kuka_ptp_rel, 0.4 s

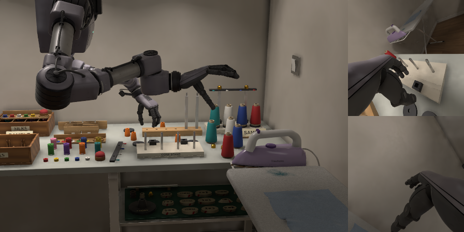R joints -15 57 134 154 44 -111, 506 -353 419, 80 -19 -57, 58 4 81, 96, tips 15 -12 123, 26 105 124, 5 106 125, -16 106 122, -40 102 103. L joints -32 33 119 48 -47 -31, 303 317 125, 4 -4 -100, -79 61 -5, 55, tips 15 -12 124, 24 -81 125, 5 -81 125, -11 -41 65, -27 -38 59. Torso joints 714. Base. Camera 213 -1674 704, 10 96 -26, 99 -10 1

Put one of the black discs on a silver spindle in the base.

R: PTP_REL {A1 -0.03, A2 0.05, A3 0.01, A4 -0.03, A5 0.02, A6 0.06}
L: PTP_REL {A1 -3.08, A2 13.33, A3 -9.92, A4 11.68, A5 14.57, A6 1.58}
L: GRIP(79.5)
L: SET_thumb({thumb_x -0.1, thumb_y 7.9, thumb_z 0.1})
L: SET_index({index_x 0.8, index_y -8.7, index_z 0.0})
L: SET_middle({middle_x 0.0, middle_y -8.4, middle_z 0.1})
